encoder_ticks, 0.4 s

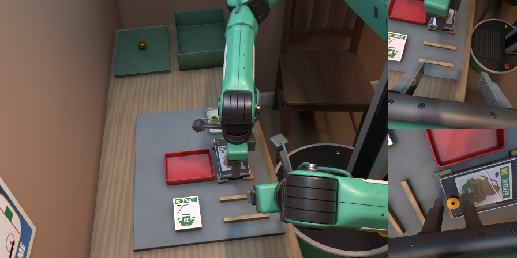R joints 63 -17 -89 56 -117 83 84, 524 239 852, 0 0 -100, -16 -99 0, 30. L joints 11 57 -2 99 -84 98 -78, 489 426 986, -3 -61 -79, -100 6 -1, 90. Torso joints 727. Camera 680 830 1603, -7 -71 -70, -99 15 -6
2764,1851,1034,2683,720,2991,3001,30,2172,2692,2030,3169,1089,3162,1161,90,727

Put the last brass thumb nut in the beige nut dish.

2751,1851,1056,2682,697,3004,3242,30,2172,2692,2030,3169,1089,3162,1161,90,727
